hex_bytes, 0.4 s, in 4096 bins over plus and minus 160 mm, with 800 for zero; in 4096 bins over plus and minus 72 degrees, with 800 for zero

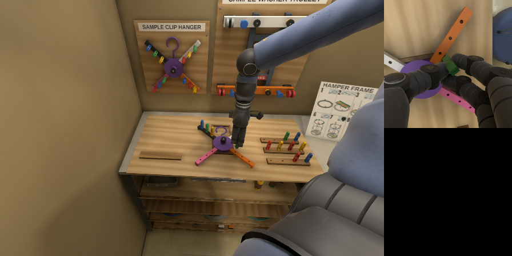R 204 598 573, 2 99 -10, -27 -9 -96, 0, tips 0 -9 174, 15 14 179, -15 -1 173. Base. Head -32 41. Camera 1545, 0 67 74, 100 1 0

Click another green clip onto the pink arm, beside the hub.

40986A7EF7DF83F6CAFFF8007F7816800800800800800800800800800800800
